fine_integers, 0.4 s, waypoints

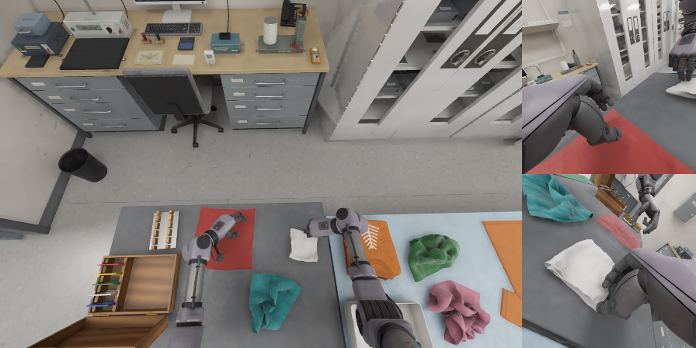R 339 -239 828, 1 8 -100, 1 100 9, 25, tips 14 17 125, 21 57 125, 5 57 125, -11 40 66, -27 38 60. L 374 82 890, 8 -47 -88, -86 42 -30, 43, tips 15 -18 124, 23 -76 125, 5 -76 125, -11 -40 66, -27 -37 59. Base. Camera 220 -2 1777, 41 -1 -91, -3 -100 0
33901,-23932,82839,194,31340,1334,2485,1446,1750,12472,2135,5739,12527,500,5731,12511,-1129,3996,6603,-2707,3774,5952,37379,8224,88977,14568,-24966,6846,4297,1473,-1815,12430,2314,-7618,12494,500,-7606,12517,-1129,-3987,6564,-2699,-3731,5908,0,0,0

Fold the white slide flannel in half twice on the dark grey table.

33954,-23547,83386,-573,31385,920,3924,1469,1819,12478,2258,7487,12530,500,7493,12512,-1148,4011,6590,-2734,3768,5961,37372,8223,88969,14560,-24943,6861,4305,1480,-1823,12431,2357,-7620,12493,500,-7613,12513,-1160,-3951,6520,-2726,-3725,5917,-4,-9,0
